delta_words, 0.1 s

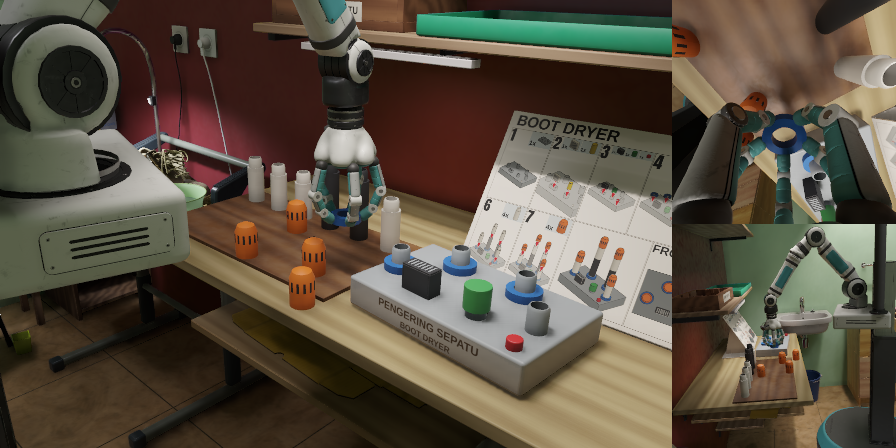R 19 374 994, 1 100 -1, 77 -1 -64, 46, tips 0 -31 146, 30 -10 146, 18 25 146, -19 25 146, -29 -9 146. Base. Camera 1254, 0 37 93, 100 -1 0

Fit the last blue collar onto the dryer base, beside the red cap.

R right 39 up 3 near 41 tipnear 1 cw 2 close 15t500510496i485506493m491487494r512489494l514503494
